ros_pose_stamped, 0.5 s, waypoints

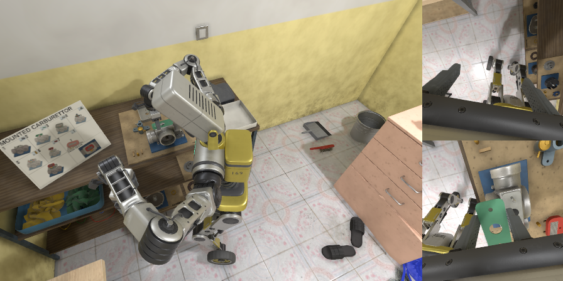R 347 -239 202, 0 1 -100, 42 -91 -1, 48. L 336 223 277, 0 0 -100, 0 -100 0, 110. Base. Camera 3 586 1057, 5 -64 -76, -100 -5 -1
right_pose: {position: {x: 0.3474, y: -0.2394, z: 0.2017}, orientation: {x: -0.976, y: -0.217, z: -0.002, w: 0.003}}
right_gripper: {position: 0.0477}
left_pose: {position: {x: 0.3365, y: 0.2232, z: 0.2768}, orientation: {x: -1.000, y: -0.001, z: 0.000, w: 0.000}}
left_gripper: {position: 0.1100}
base: {forward: 0.0000, left: 0.0000, turn_left: 0.000}

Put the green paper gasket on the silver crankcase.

right_pose: {position: {x: 0.3599, y: -0.2829, z: 0.1776}, orientation: {x: -0.977, y: -0.212, z: -0.002, w: 0.003}}
right_gripper: {position: 0.0424}
base: {forward: -0.0001, left: 0.0000, turn_left: 0.000}
